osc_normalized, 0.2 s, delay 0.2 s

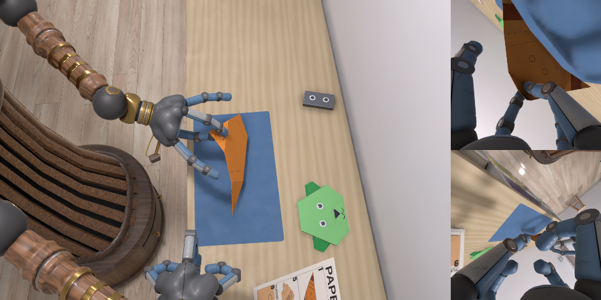R 559 -391 133, 4 71 -70, 4 70 71, 15, tips 0 0 179, 34 0 132, 0 34 132, -34 0 132. L 617 -76 145, 92 -14 -36, -36 4 -93, 0, tips 0 7 178, 115 0 177, 0 -8 179, -116 0 177. Base. Camera 677 -626 1077, -5 47 -88, 100 -2 -6

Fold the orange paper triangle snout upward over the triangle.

[0.000, 0.000, 0.000, 0.000, 0.000, 0.000, 0.84, 0.000, 0.000, 0.000, 0.000, 0.000, 0.000, 0.000, 0.000, 0.000, 0.000, 0.000, 0.000, -0.042, -0.013, -0.070, -0.002, 0.033, 0.028, 1.00, 0.000, 0.000, 0.000, 0.000, 0.000, 0.000, 0.000, 0.000, 0.000, 0.000, 0.000, 0.000, 0.000, 0.000, 0.000]
